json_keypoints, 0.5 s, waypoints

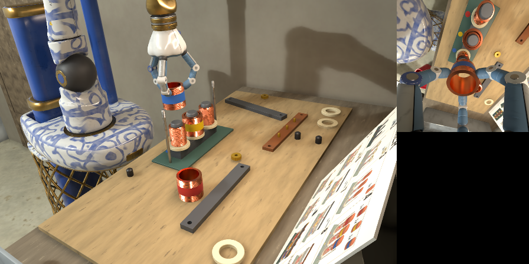R 369 95 211, 0 -1 -100, 100 6 0, 51, tips 0 -34 140, 30 17 137, -29 17 137. Base. Camera 993 -407 498, -65 60 -46, 71 70 -9
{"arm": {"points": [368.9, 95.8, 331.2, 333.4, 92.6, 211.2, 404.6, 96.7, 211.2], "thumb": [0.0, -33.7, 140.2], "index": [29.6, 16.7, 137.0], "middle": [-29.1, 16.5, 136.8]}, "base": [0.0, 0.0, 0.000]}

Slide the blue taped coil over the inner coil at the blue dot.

{"arm": {"points": [368.8, 94.8, 293.9, 340.8, 93.1, 173.8, 397.4, 96.3, 174.0], "thumb": [0.0, -24.7, 136.2], "index": [17.5, 11.0, 132.5], "middle": [-17.1, 12.5, 132.8]}, "base": [0.2, -0.1, 0.000]}
